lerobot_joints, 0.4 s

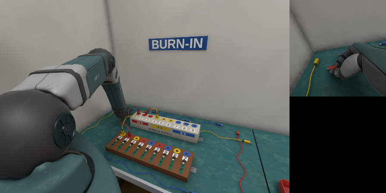R joints -43 78 76 -35 65, 575 526 15, 5 79 -61, 100 -6 1, 1, tips 17 34 124, 16 56 125, 6 44 70. Torso joints 713. Base. Camera 62 -236 508, 64 66 -39, 70 -71 -6
{"j1.pos": -42.7, "j2.pos": 77.8, "j3.pos": 75.7, "j4.pos": -34.5, "j5.pos": 64.7, "grip.pos": 1, "thumb_x.pos": 16.7, "thumb_y.pos": 33.7, "thumb_z.pos": 124.4, "index_x.pos": 16.3, "index_y.pos": 55.9, "index_z.pos": 125.1, "middle_x.pos": 6.5, "middle_y.pos": 44.0, "middle_z.pos": 69.6, "t1.pos": 713.3, "forward.pos": 0.0, "left.pos": 0.0, "turn_left.pos": 0.0}

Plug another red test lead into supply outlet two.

{"j1.pos": -42.8, "j2.pos": 72.0, "j3.pos": 75.6, "j4.pos": -19.5, "j5.pos": 52.6, "grip.pos": 0, "thumb_x.pos": 15.6, "thumb_y.pos": 39.8, "thumb_z.pos": 122.3, "index_x.pos": 17.2, "index_y.pos": 50.5, "index_z.pos": 123.6, "middle_x.pos": 6.5, "middle_y.pos": 44.0, "middle_z.pos": 65.7, "t1.pos": 713.3, "forward.pos": 0.0, "left.pos": 0.0, "turn_left.pos": 0.0}
